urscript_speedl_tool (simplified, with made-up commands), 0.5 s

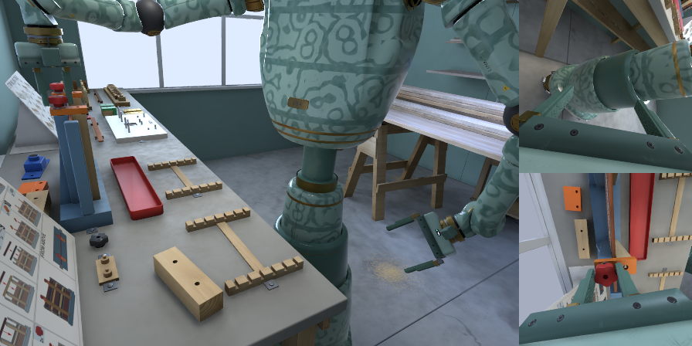R -459 154 744, 0 100 1, 78 0 62, 37. L 410 519 727, -75 62 24, -23 -58 78, 110. Base. Camera 1258, 2 39 92, 100 -4 0

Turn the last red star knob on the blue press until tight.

right: speedl(in_tool([0.001, 0.001, 0.001, 0.00, 0.00, -1.80]), a=5)
right: rq_move(142)
left: speedl(in_tool([0.000, 0.000, 0.000, 0.00, 0.00, 0.00]), a=5)
left: rq_move(0)
set_base([0.000, 0.000, 0.000])
